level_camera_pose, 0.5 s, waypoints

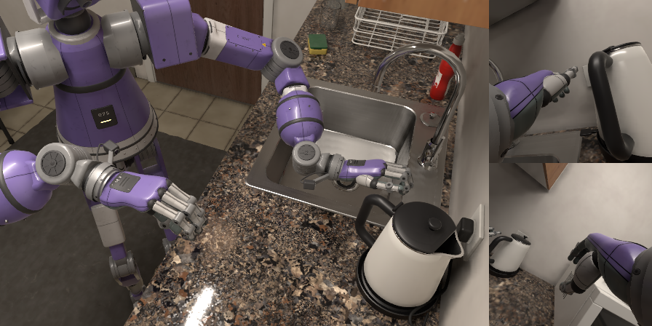R -100 582 400, 62 73 -28, 67 -68 -29, 52, tips 15 13 124, 21 80 126, 4 80 126, -12 80 122. L 334 774 593, 65 58 -49, -67 74 -1, 0, tips 65 -96 80, 23 -81 105, 5 -84 111, -13 -78 106. Camera 1805, -1 73 68, 100 1 0
R475645350562573472567432471052t500500500i500500500m500500500r500500500 L584693398565558451433574499000t500500500i500500500m500500500r500500500

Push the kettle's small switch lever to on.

L589696399556576467434565537000t499500500r500499500
